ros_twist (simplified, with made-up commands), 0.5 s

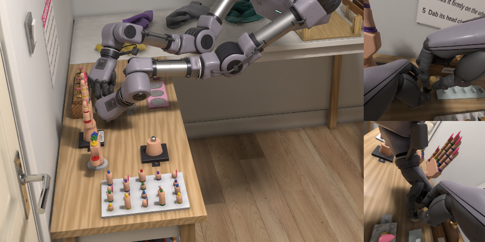R 679 -63 64, 2 2 -100, 78 63 3, 5, tips 16 37 124, 21 55 126, 5 59 125, -12 41 59, -27 38 53. L 684 -59 23, -24 -68 -69, -97 18 16, 7, tips 14 -32 124, 22 -64 125, 5 -44 65, -12 -42 57, -27 -39 53. Base. Camera 1226 1703 949, -37 -80 -47, -90 44 -5

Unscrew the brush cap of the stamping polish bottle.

right_twist: {linear: {x: 0.000, y: -0.005, z: 0.002}, angular: {x: 0.00, y: 0.01, z: 1.12}}
right_gripper: {position: 0.000}
right_thumb: {thumb_x: 0.000, thumb_y: 0.000, thumb_z: 0.000}
right_index: {index_x: -0.002, index_y: -0.001, index_z: -0.002}
right_middle: {middle_x: 0.000, middle_y: 0.000, middle_z: 0.000}
right_ring: {ring_x: 0.000, ring_y: 0.000, ring_z: 0.000}
right_little: {little_x: 0.000, little_y: 0.000, little_z: 0.000}
left_twist: {linear: {x: -0.001, y: 0.001, z: 0.000}, angular: {x: 0.00, y: 0.00, z: 0.00}}
left_gripper: {position: 0.000}
left_thumb: {thumb_x: 0.000, thumb_y: 0.000, thumb_z: 0.000}
left_index: {index_x: 0.000, index_y: 0.000, index_z: 0.000}
left_middle: {middle_x: 0.000, middle_y: -0.002, middle_z: -0.003}
left_ring: {ring_x: 0.000, ring_y: -0.002, ring_z: -0.001}
left_little: {little_x: 0.000, little_y: -0.002, little_z: -0.003}
cmd_vel: {linear: {x: 0.000, y: 0.000}, angular: {z: 0.000}}
